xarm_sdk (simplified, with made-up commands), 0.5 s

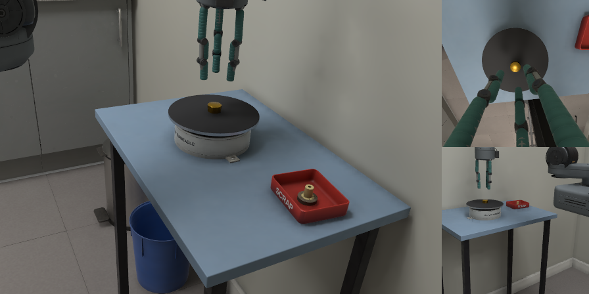R 599 200 165, 0 0 -100, 57 -82 0, 47. Camera 161 -579 477, 45 75 -48, 88 -48 7
arm.set_servo_cartesian([599.1, 199.6, 164.8, 179.9, -0.1, 35.1])
arm.set_gripper_position(315)

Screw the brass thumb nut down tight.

arm.set_servo_cartesian([599.4, 199.7, 182.5, 180.1, 0.2, 35.1])
